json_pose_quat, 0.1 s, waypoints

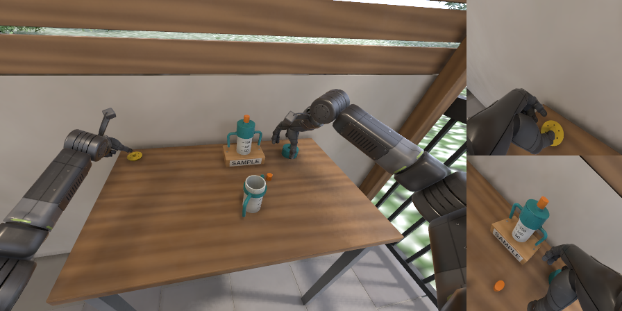R 600 -375 114, 0 1 -100, 100 9 0, 80, tips 15 -1 125, 23 94 125, 6 94 125, -10 40 66, -22 39 60. L 805 177 64, 47 -47 -75, -71 -71 0, 17, tips 15 -24 124, 15 -70 125, 6 -43 74, -10 -40 66, -22 -39 60. Camera 158 -29 485, 74 -26 -62, -30 -95 5
{"right": {"position": [0.600, -0.375, 0.114], "rotation": [0.003, -0.673, -0.739, 0.000], "gripper": 0.080, "thumb": [0.015, -0.001, 0.125], "index": [0.023, 0.094, 0.125], "middle": [0.006, 0.094, 0.125], "ring": [-0.010, 0.040, 0.066], "little": [-0.022, 0.039, 0.060]}, "left": {"position": [0.805, 0.177, 0.064], "rotation": [0.136, 0.863, -0.358, 0.330], "gripper": 0.017, "thumb": [0.015, -0.024, 0.124], "index": [0.015, -0.070, 0.125], "middle": [0.006, -0.043, 0.074], "ring": [-0.010, -0.040, 0.066], "little": [-0.022, -0.039, 0.060]}}

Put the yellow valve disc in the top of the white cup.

{"right": {"position": [0.650, -0.437, 0.098], "rotation": [0.000, -0.672, -0.741, -0.002], "thumb": [0.014, -0.001, 0.124], "index": [0.024, 0.095, 0.125], "middle": [0.005, 0.095, 0.125], "ring": [-0.010, 0.040, 0.065]}, "left": {"position": [0.805, 0.177, 0.063], "rotation": [0.140, 0.861, -0.360, 0.331], "middle": [0.006, -0.044, 0.074], "little": [-0.021, -0.039, 0.060]}}
